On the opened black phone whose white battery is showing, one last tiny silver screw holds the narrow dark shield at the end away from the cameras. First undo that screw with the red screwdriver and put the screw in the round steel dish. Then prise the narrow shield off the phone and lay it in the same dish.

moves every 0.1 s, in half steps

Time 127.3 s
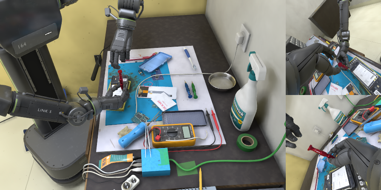C544 R473655421531500595592524470006t512530604i522548606m505551604r491536547l482535543e380607372 L473628422494600504530498595033t513484604i520438606m505439605r492467555l482467550e487578516

L491500494
hold
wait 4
L500500502
hold
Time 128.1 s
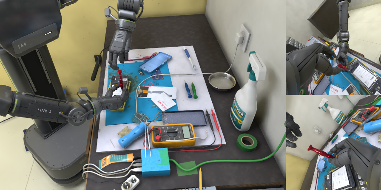C544 R473655421531500595592524470006t512530604i522548606m505551604r491536547l482535543e379607372 L473628422494600504531498595033t513484604i520438606m505439605r492467555l482467550e487579515

hold
hold
hold
L498506502t500496501i500504500m500504501
L498516502498500498500
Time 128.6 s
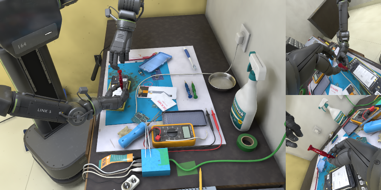C544 R473655421531500595592524470006t512530604i522548606m505551604r491536547l482535543e379607372 L473628422494600504531498595030t513482604i520440606m505440606r492467555l482467550e487579515

L496532503t500496500m500503500
L496542503497500496500t500495499i500504499m500503499l500500499
L496550503t500499500i500501500m500500499
L498552500
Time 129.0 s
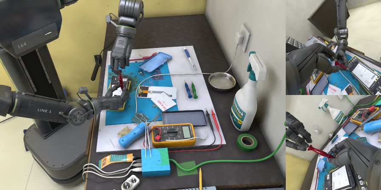C544 R473655421531500595592524470006t512530604i522548606m505551604r491536547l482535543e379607372 L473635422495600503531498595023t513478604i520443605m505443605r492467555l482467550e488581516

L498554500500500498500m500499500e504518491
L498552500l500500501e504518489
L496546501e503512493
L496536501
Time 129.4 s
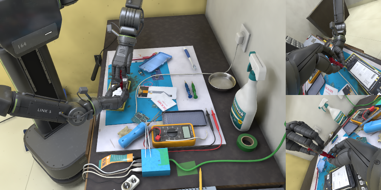C544 R473655421531500595592524470006t512530604i522548606m505551604r491536547l482535543e379607372 L473643422496600503531498595024t513479605i520443606m505442605r492467555l482467550e489584515

L498526500
L498518500
hold
hold
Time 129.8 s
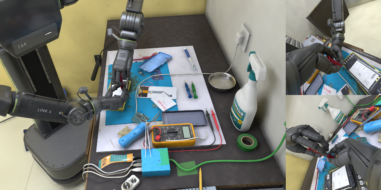C544 R473655421531500595592524470006t512530604i522548606m505551604r491536547l482535543e379607372 L473646422496600503531498595024t513479605i520443606m505442605r492467555l482467550e489585514

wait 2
Lt500494500i500506500m500504500
hold
Lt500494500i500506500m500505500
Lt500495500i500506500m500505501
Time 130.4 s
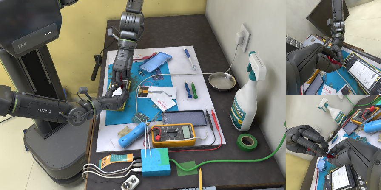C544 R473655421531500595592524470006t512530604i522548606m505551604r491536547l482535543e379607372 L473646422496600503531498595015t513474605i520448606m505446605r492467555l482467550e489585514

Lt500495500i500506500m500504501
Lt500495500i500506500m500505500
Lt500499499i500507499m500506499
Lt500497499i500503499m500502499
